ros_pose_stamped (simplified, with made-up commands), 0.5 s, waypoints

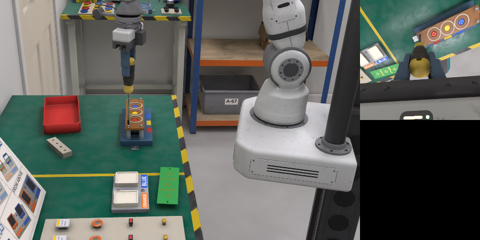R 482 81 234, 1 0 -100, -7 -100 0, 31. Base. Camera 135 1241 691, 15 -88 -45, -98 -19 4
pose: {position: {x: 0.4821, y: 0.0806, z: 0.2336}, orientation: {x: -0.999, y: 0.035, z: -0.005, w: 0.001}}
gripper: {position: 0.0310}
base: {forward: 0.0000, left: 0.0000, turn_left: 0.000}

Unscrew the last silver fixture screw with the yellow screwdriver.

pose: {position: {x: 0.4821, y: 0.0823, z: 0.2376}, orientation: {x: -0.851, y: 0.526, z: -0.001, w: 0.001}}
gripper: {position: 0.0000}
